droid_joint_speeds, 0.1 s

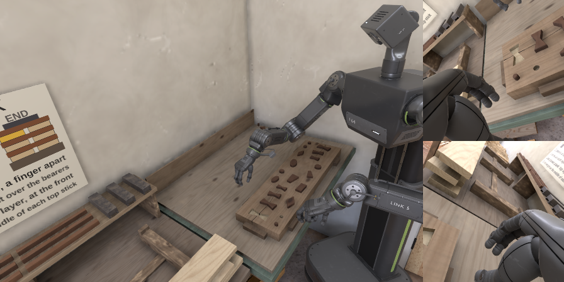R joints 29 23 -30 100 24 -68 17, 585 -121 149, 13 7 -99, 94 30 14, 28, tips 13 19 105, 20 60 105, 5 59 106, -9 34 55, -18 33 50. L joints 35 60 -53 123 49 -55 23, 459 175 155, 4 -3 -100, -82 57 -5, 50, tips 13 -8 104, 20 -70 105, 6 -71 106, -8 -34 55, -18 -33 50. Torso joints 801. Base. Camera 884 708 837, -18 -86 -47, -96 27 -11

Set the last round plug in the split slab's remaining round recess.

[-0.53, 0.04, 1.21, 0.03, -0.20, -0.12, -0.45, 0.66, 0.000, 0.000, 0.000, 0.000, 0.000, 0.000, 0.000, 0.000, 0.000, 0.000, 0.000, 0.000, 0.000, 0.000, 0.000, 0.00, 0.00, 0.00, 0.00, 0.00, 0.00, 0.00, 0.38, 0.000, 0.000, 0.000, 0.000, 0.000, 0.000, 0.000, 0.000, 0.000, 0.000, 0.000, 0.000, 0.000, 0.000, 0.000, -0.001, 0.000, 0.000, 0.00]
